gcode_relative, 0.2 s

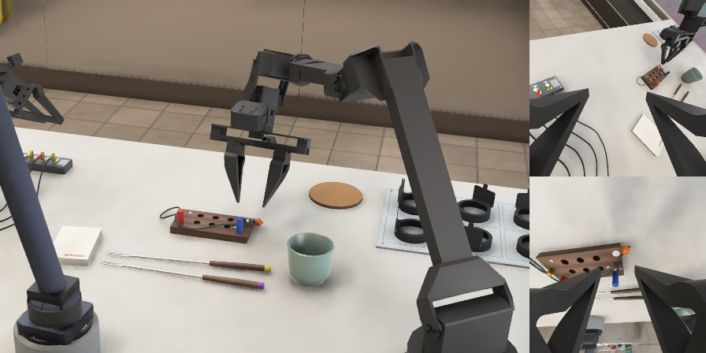R 380 -123 53, -42 0 -91, 2 -100 -1, 39. L 341 196 146, 45 -62 -64, -58 -75 32, 66. Camera -763 -466 680, 86 24 -44, 29 -96 4

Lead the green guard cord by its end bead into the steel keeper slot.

T1 G91 G1 X-1.6 Y-11.5 Z29.7 A0.9 B1.7 C-5.9 S42.1
